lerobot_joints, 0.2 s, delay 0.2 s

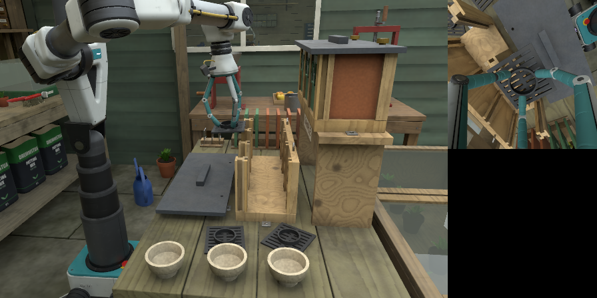R joints 116 39 -108 99 -77 83 119, 528 -116 226, 9 -1 -100, -46 89 -5, 51, tips 0 -31 199, 28 16 199, -28 17 199. Torso joints 338. Base. Camera 607 -1057 500, -10 93 -36, 100 9 -2
{"j1.pos": 116.2, "j2.pos": 39.2, "j3.pos": -107.8, "j4.pos": 98.6, "j5.pos": -77.2, "j6.pos": 82.8, "j7.pos": 118.6, "grip.pos": 29, "thumb_x.pos": 0.0, "thumb_y.pos": -30.6, "thumb_z.pos": 198.8, "index_x.pos": 27.9, "index_y.pos": 16.3, "index_z.pos": 199.2, "middle_x.pos": -28.0, "middle_y.pos": 16.5, "middle_z.pos": 199.3, "t1.pos": 338.2, "forward.pos": 0.0, "left.pos": 0.0, "turn_left.pos": 0.0}

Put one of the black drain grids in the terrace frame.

{"j1.pos": 113.4, "j2.pos": 23.0, "j3.pos": -105.7, "j4.pos": 78.6, "j5.pos": -75.3, "j6.pos": 83.4, "j7.pos": 114.8, "grip.pos": 20, "thumb_x.pos": 0.0, "thumb_y.pos": -21.0, "thumb_z.pos": 196.8, "index_x.pos": 13.3, "index_y.pos": 8.8, "index_z.pos": 195.5, "middle_x.pos": -13.6, "middle_y.pos": 8.2, "middle_z.pos": 195.3, "t1.pos": 338.2, "forward.pos": 0.0, "left.pos": 0.0, "turn_left.pos": 0.0}
